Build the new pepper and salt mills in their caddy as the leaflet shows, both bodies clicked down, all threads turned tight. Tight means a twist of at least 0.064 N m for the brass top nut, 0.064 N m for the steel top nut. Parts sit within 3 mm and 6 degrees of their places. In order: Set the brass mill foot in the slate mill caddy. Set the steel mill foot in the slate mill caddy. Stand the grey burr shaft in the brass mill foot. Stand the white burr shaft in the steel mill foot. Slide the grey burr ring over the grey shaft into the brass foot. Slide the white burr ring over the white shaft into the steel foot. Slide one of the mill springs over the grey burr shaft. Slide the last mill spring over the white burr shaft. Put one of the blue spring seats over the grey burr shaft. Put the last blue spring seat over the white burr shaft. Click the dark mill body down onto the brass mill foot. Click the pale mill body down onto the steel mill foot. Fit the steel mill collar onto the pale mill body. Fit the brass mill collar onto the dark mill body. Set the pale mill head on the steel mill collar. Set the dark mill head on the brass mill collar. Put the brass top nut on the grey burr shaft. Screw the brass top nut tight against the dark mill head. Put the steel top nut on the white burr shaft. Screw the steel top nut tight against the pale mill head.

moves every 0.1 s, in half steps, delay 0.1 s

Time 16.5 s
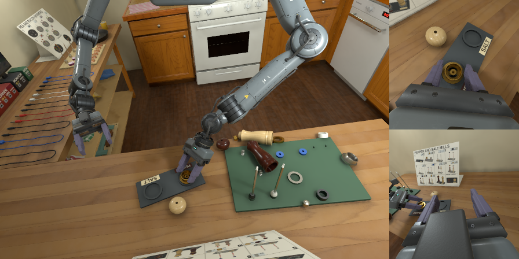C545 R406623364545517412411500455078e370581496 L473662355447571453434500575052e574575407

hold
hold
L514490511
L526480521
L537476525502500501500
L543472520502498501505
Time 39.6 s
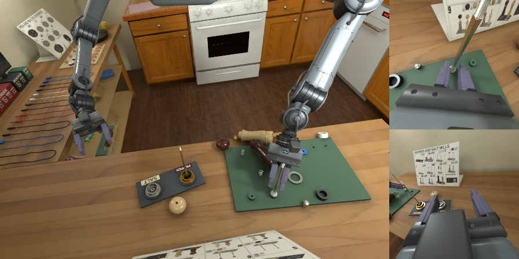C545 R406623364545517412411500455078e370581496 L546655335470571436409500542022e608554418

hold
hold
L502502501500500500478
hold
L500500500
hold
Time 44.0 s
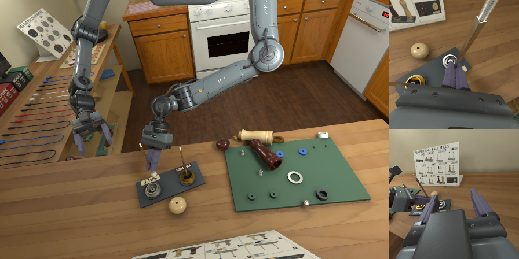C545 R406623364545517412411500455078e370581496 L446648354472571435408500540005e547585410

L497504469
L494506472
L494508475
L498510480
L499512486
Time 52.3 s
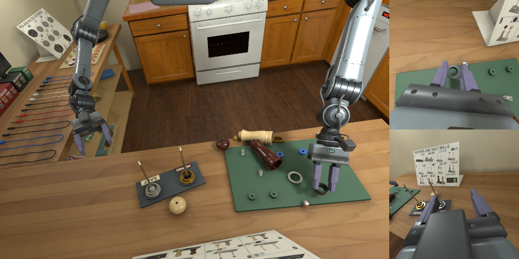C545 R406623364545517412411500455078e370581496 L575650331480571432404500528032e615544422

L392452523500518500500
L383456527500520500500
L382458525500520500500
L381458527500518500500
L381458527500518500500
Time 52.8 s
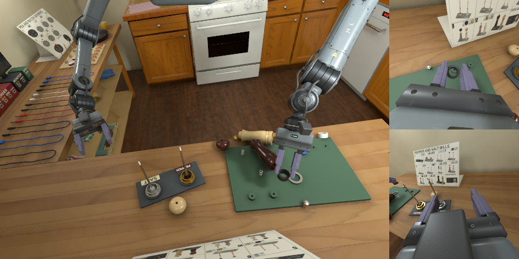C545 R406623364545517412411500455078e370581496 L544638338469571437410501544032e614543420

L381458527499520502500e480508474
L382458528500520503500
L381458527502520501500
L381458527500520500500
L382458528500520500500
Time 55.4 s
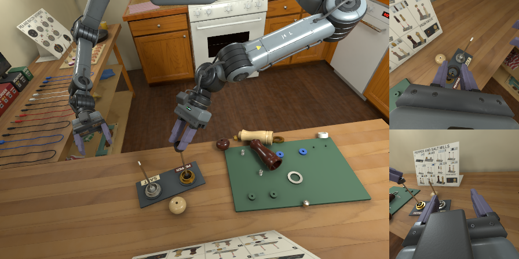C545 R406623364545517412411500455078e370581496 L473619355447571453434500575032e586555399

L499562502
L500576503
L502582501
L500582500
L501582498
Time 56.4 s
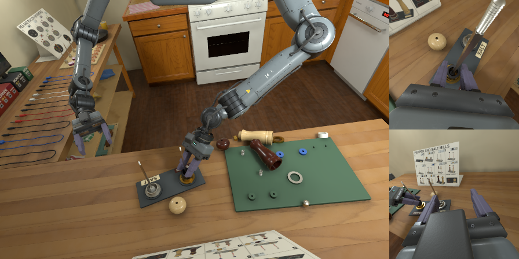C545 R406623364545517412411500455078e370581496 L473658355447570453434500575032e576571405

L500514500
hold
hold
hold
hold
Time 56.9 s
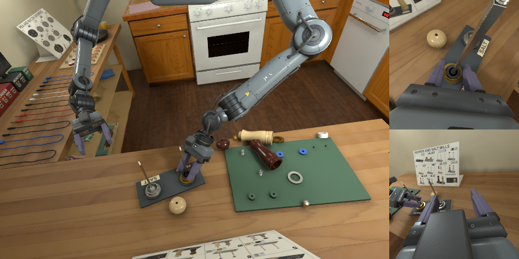C545 R406623364545517412411500455078e370581496 L473660355447571453434500575045e575572405

hold
hold
L511490512
L525480523
L538478526500498500500
L548476526499496502505
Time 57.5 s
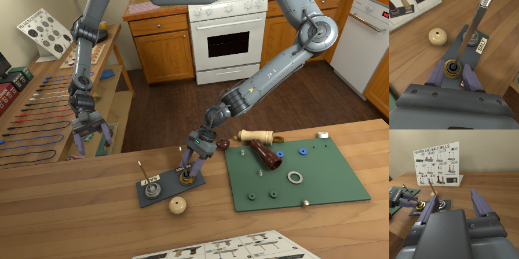C545 R406623364545517412411500455078e370581496 L478656359447570453433500574045e582570406

L570474528496490505500
L591472530493484505500
L607472530492480507500
L615474529491476508500
L621480528491476508500
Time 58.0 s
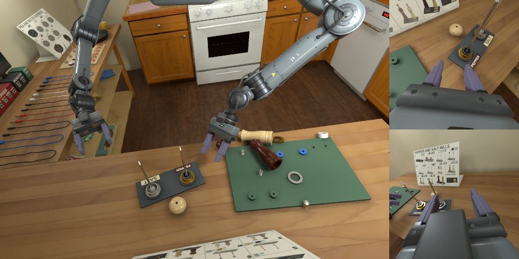C545 R406623364545517412411500455078e370581496 L504648367452565441422500563050e602561417

L621486528489476507500
L621490528488476508500
L621494528488476508500
L623494530488476506500e530474532
L623496530488474506500
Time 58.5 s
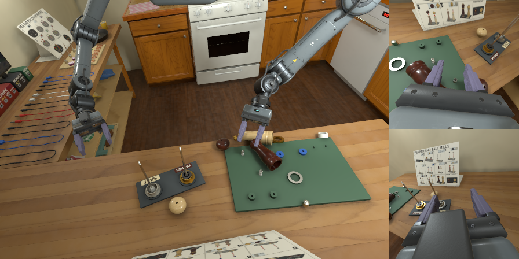C545 R406623364545517412411500455078e370581496 L534645374462556427411499546050e613554428

L623498530488474506500
L624500531487476503500
L624500531487476503500
L623502530487476503500
L621504531487476503500
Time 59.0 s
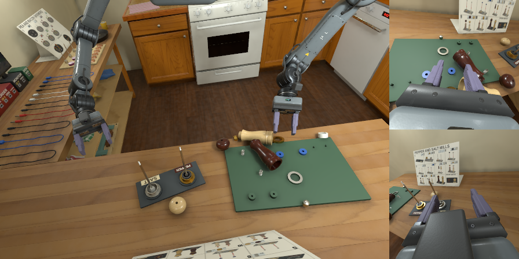C545 R406623364545517412411500455078e370581496 L568645383478546414403500525050e619549435

L621506531487474503500
L620510533486474501500e503522541
L614516531487476500500e503526554
L598524528490480500500e499528553
L575530519493484499500e494532546
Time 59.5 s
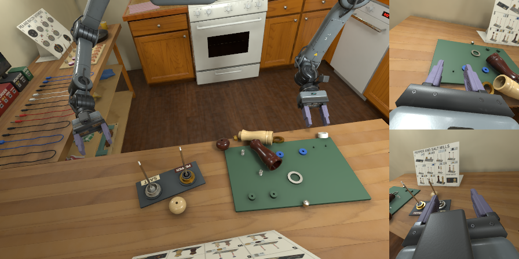C545 R406623364545517412411500455078e370581496 L601647391497535407400499503050e620553445

L545534511496490499500e491532539
L522530505498494499500e490528531
L509518502
hold
hold
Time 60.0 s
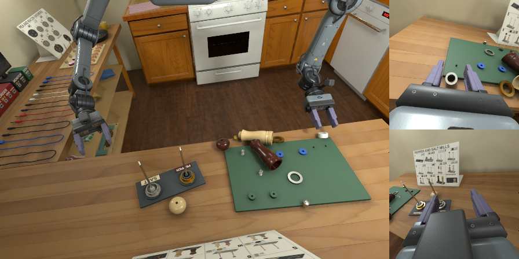C545 R406623364545517412411500455078e370581496 L610654393503533406400500496050e619560454

hold
hold
L500518500502500501500
L500536503503500500500e488524521
L499538502e486528530
L500530503e487524526
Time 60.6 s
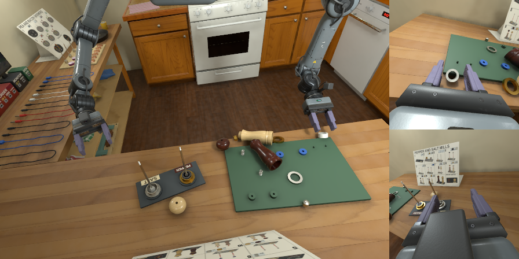C545 R406623364545517412411500455078e370581496 L610660394503534406400500496050e616565458

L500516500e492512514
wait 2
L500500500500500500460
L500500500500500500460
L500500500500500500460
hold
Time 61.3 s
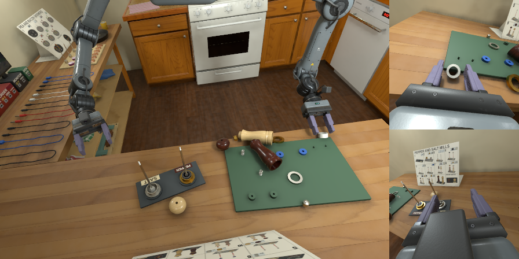C545 R406623364545517412411500455078e370581496 L610662394504534406400500496050e615566460

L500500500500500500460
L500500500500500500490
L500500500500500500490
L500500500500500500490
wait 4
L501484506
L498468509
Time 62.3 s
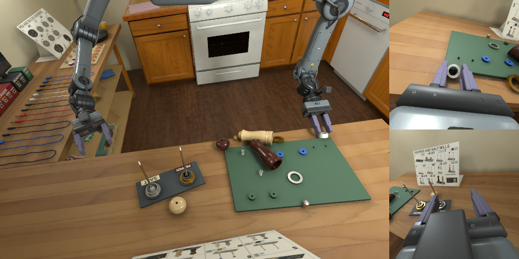C545 R406623364545517412411500455078e370581496 L610662394504534406400500496032e615566460

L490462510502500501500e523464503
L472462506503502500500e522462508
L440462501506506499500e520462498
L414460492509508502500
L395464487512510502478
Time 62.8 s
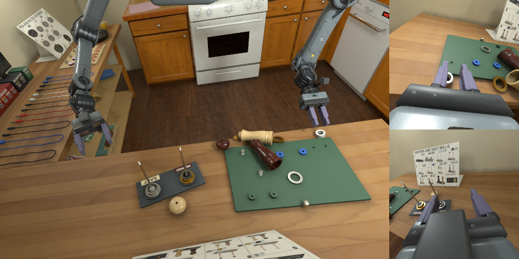C545 R406623364545517412411500455078e370581496 L600651395501538407400500499022e622555458

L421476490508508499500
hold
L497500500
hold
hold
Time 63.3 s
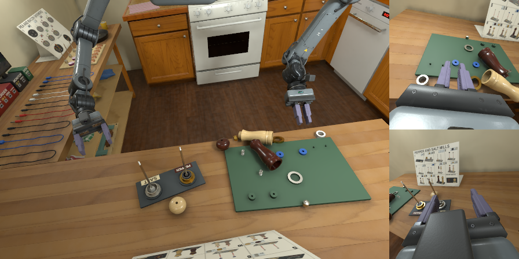C545 R406623364545517412411500455078e370581496 L587647394498542409400500503014e622553456

L516502500507502501540
L534506499516502500540
L555510498525504497540
L566516502532506498540
L568522501534506499540
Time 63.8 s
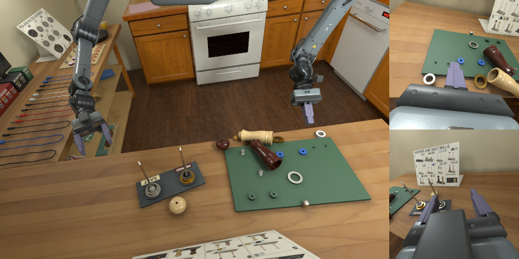C545 R406623364545517412411500455078e370581496 L596649394496555416400501505012e626540447

L563528502531504500531
L544530502521502499500
L524528502511502499500
L509520502506500499500
hold
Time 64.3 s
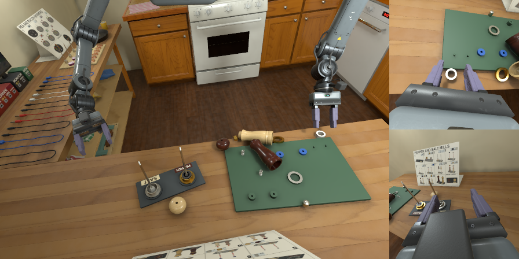C545 R406623364545517412411500455078e370581496 L608656394494570429400500509050e626534443

hold
hold
hold
L498518499
L500534497
L500536500
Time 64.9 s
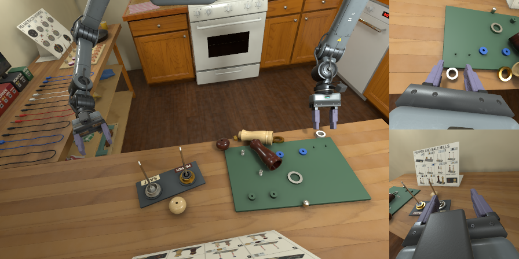C545 R406623364545517412411500455078e370581496 L609658394494571430400500508050e626535443

L500528500
L500516500
hold
hold
L500500500500500500460
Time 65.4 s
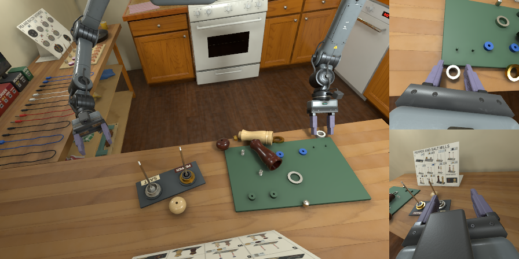C545 R406623364545517412411500455078e370581496 L608664394494571429400500508050e625541447

L500500500500500500460
L500500500500500500460
hold
hold
L500500500500500500460
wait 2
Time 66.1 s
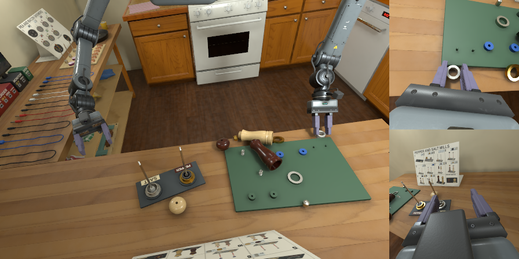C545 R406623364545517412411500455078e370581496 L608664394494571429400500508032e625541447

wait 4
L500484500
L497466500
L489458504500502500500
L472458509
L444458519500504500500
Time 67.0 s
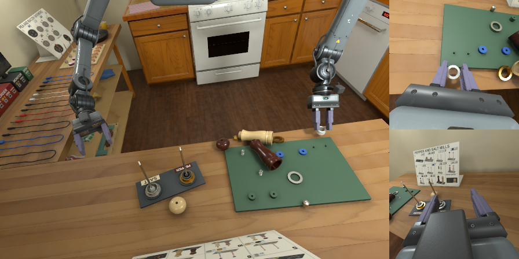C545 R406623364545517412411500455078e370581496 L606656395494571430400500509032e626534443

L416456527500506500500
L396458530500508500500
L387464525499508502500
L382466513499508502500
L378466502500508500500
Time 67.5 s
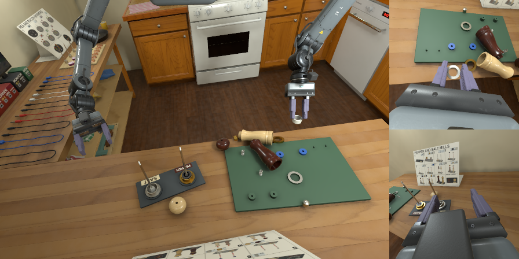C545 R406623364545517412411500455078e370581496 L577645402489571430401500516032e626534443

L379468487500508500500
L380470480499508502500
L382470474499508502500
L383468467500508500500
L384470463500508500500
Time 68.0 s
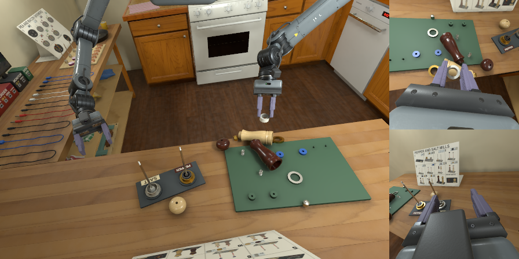C545 R406623364545517412411500455078e370581496 L548637397485571431402500522032e624546447

L384470463500506500500
L384470465500506500500
L385470464499506502500
L386472459499508502500
L386472457500508500500e401586466
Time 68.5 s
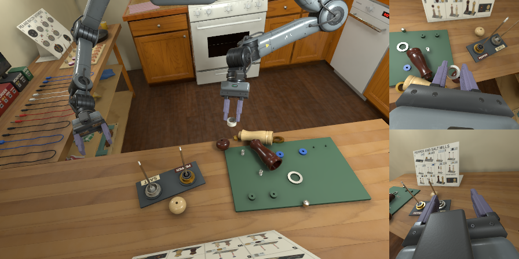C545 R406623364545517412411500455078e370581496 L512628385480570432404500529032e603579451

L387472452502506501500e402558424
L388474448502506501500e413526394
L394474440500506500500e424508397
L397474437500506500500e427506425
L398476435500506500500e420518459
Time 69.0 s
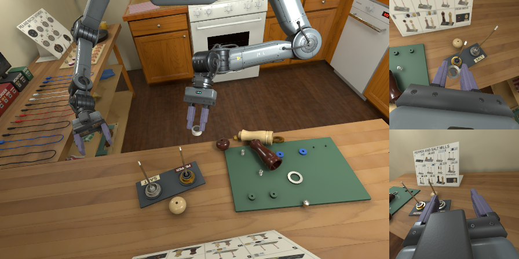C545 R406623364545517412411500455078e370581496 L484622372476571433406500534032e583588431

L399476431500506500500e403532486
L400478430502506501500e390534499
L403480429500504503500e389522495
L413486432499504502500e398506487
L423490440499504502500e418492475
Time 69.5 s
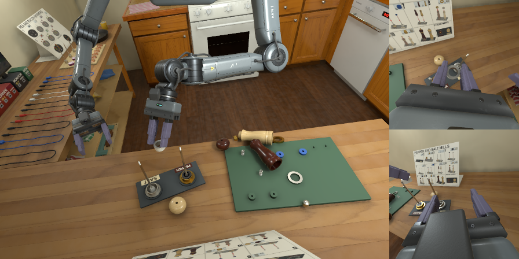C545 R406623364545517412411500455078e370581496 L454615351473571435408501539032e550593423

L446496456e446488477
L469502472e468494489
L489506488502502501500e486498499
L498504496e499500502
L501502498500500500500e502500501
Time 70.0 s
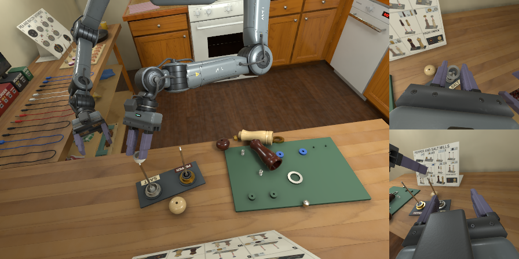C545 R406623364545517412411500455078e370581496 L446615344472571435408500540032e541591419

Le502502501
hold
hold
hold
L497500497
L493502497
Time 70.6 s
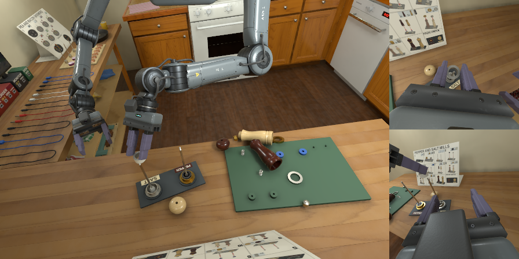C545 R406623364545517412411500455078e370581496 L445615344472571435408500540032e541592419

L490502497
L491504498
L497506497
L498508499
L500510500
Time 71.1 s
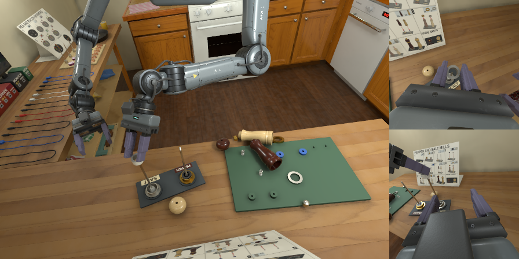C545 R406623364545517412411500455078e370581496 L444617344472571435408500540032e539591419

L500514500
L502528501
L500546500
L500566500e498506512
L500576500e495508516
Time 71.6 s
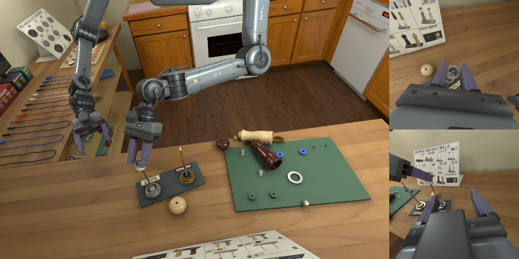C545 R406623364545517412411500455078e370581496 L444625343472571435408500540032e540592420

L502582501e493508515
L502582501
L500582500
L500580500
L500568500
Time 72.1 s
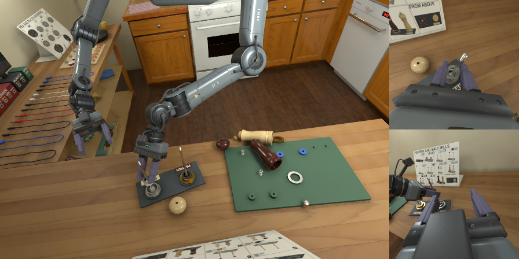C545 R406623364545517412411500455078e370581496 L444648343472571435408500540032e537593423

L502552501
L500536500
L500522500500500500512
L500512500
hold
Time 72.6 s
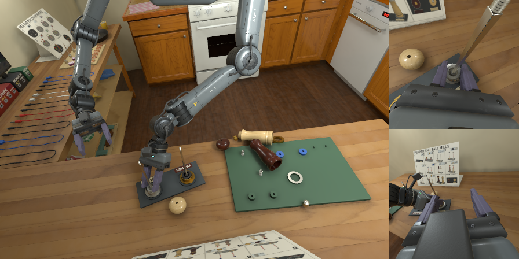C545 R406623364545517412411500455078e370581496 L444659344472571435408500540032e533593424

hold
hold
hold
hold
hold
L509490515
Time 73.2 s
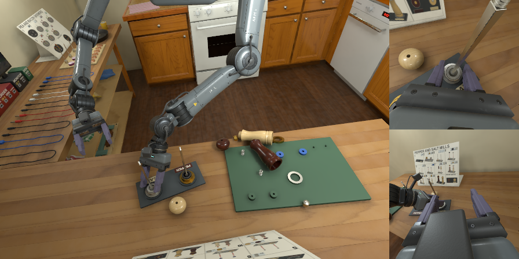C545 R406623364545517412411500455078e370581496 L444659344472571435408500540044e533593424

L515480530e532514518
L521480538
L526482541500502500483
L547486551501508498500
L568490562501510498500
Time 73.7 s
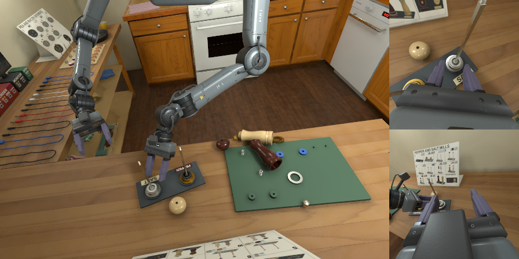C545 R406623364545517412411500455078e370581496 L449654353471571436409500541044e542596427

L586494572503514500500e612502539
L593494573503516500500e620494546
L602494565504518498500
L607496553504520498500
L614494538503522497500
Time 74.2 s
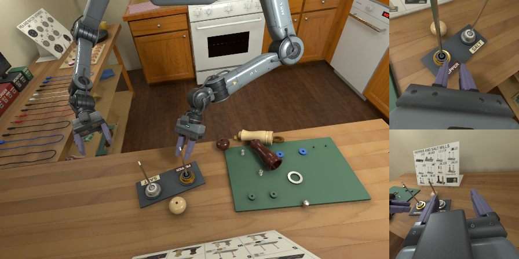C545 R406623364545517412411500455078e370581496 L478652372462573444417500556027e580592439

L617494527503524497500
L618494513504526498500
L620494504505526497500
L618492490505526497500
L613492481505526497500
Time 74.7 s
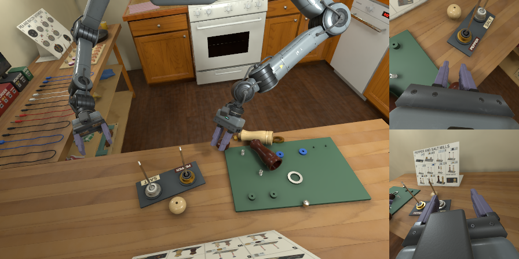C545 R406623364545517412411500455078e370581496 L507650376453576455431500572027e604575439

L600494465504524495500
L585494453503522497500
L567496439503520497500
L557498430503516497500
L543508437503514497500
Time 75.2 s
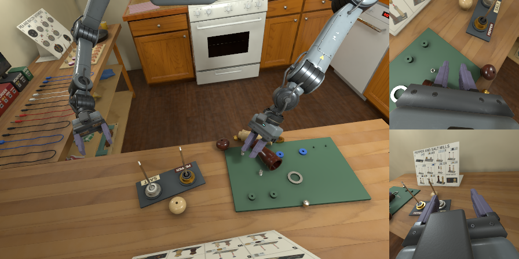C545 R406623364545517412411500455078e370581496 L533649361447579469449500586027e614556431

L533518450501512498500
L521524468501506498500
L511526483500502497500
L504518495
hold
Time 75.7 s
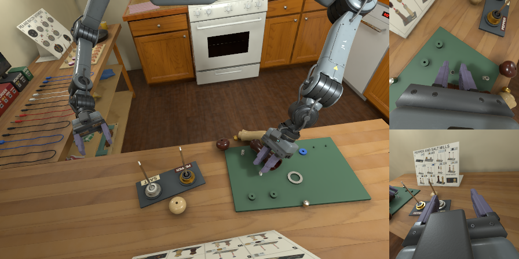C545 R406623364545517412411500455078e370581496 L538654354447580472454500589027e610560427

L500500500500500500500
hold
hold
L499518502
L500534503
L499538502
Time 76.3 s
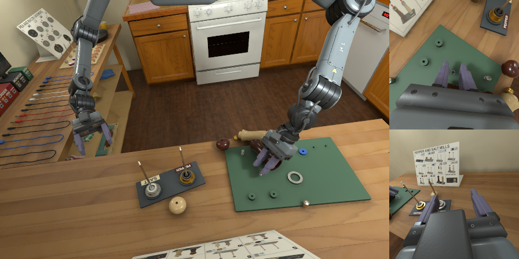C545 R406623364545517412411500455078e370581496 L538657354447580473454500589027e609561427

L500530500
L500516500
hold
hold
L500500500500500500473
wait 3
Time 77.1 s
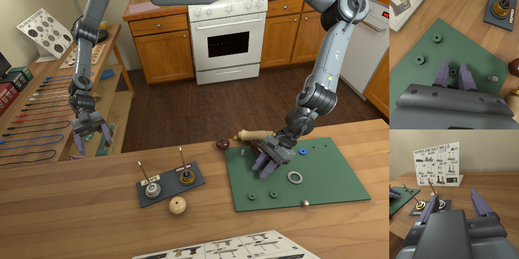C545 R406623364545517412411500455078e370581496 L538662354446580472454500589027e607564427

hold
hold
hold
hold
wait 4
L500484500
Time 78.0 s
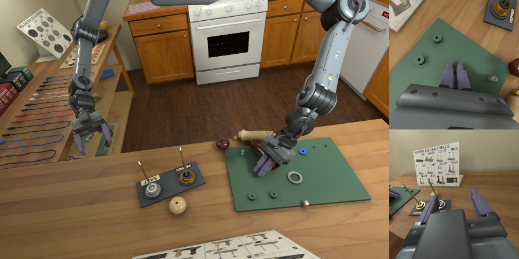C545 R406623364545517412411500455078e370581496 L538662354446580472454500589011e607564427

L500466500
L489454501
L472448503500498500500
L447438506500492500500
L424430508500490500500e498500499
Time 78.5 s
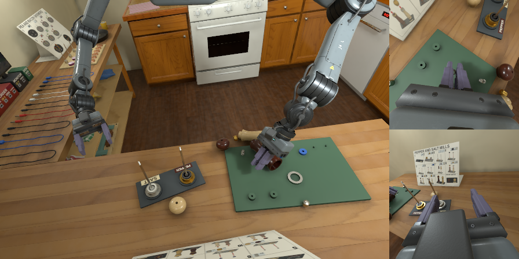C545 R406623364545517412411500455078e370581496 L534651354447580471453500588011e610560427

L410430510500490500500
L402434510500488500500
L402434510500486500500
L402432510502488501500
L402432510502488501500
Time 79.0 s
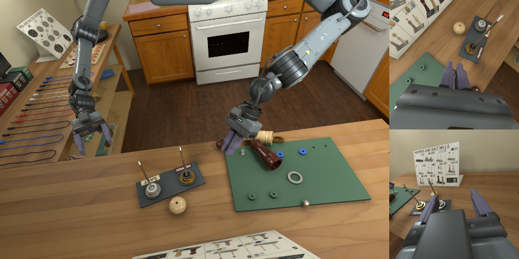C545 R406623364545517412411500455078e370581496 L508632358451580465443500582011e605563424

L402436510500488500500
L410444510500490500500
L424454508500492500500
L448472507500494500500
L468488505500496500500
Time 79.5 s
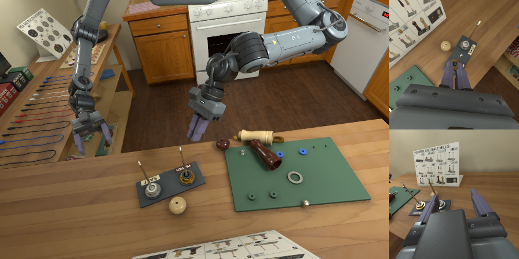C545 R406623364545517412411500455078e370581496 L484617360454580461435500576011e589571413

L485498503
hold
hold
hold
hold
L488500490
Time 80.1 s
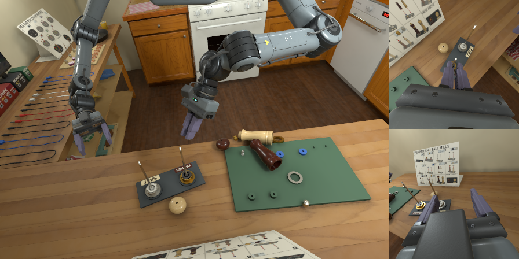C545 R406623364545517412411500455078e370581496 L481616361455580460434500575011e584573411

L474500481
L469502478
L472502480
L477502484500498500500
L483504489
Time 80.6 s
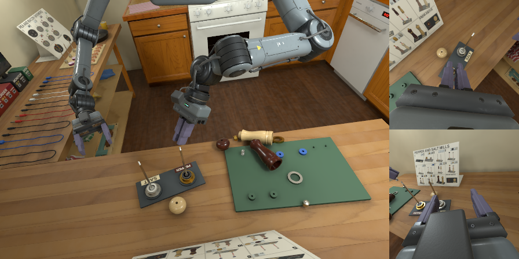C545 R406623364545517412411500455078e370581496 L475616356455580460434500575011e578574408

L491506495
L498510499
L502512501
L502512501
L501516498
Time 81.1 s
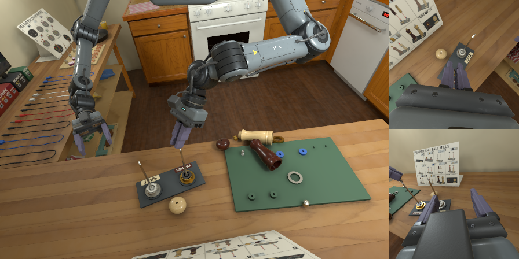C545 R406623364545517412411500455078e370581496 L473619355455580460434500575011e576575408

L501522498
L500536500
L499552502e502518520
L499570502
L500584500
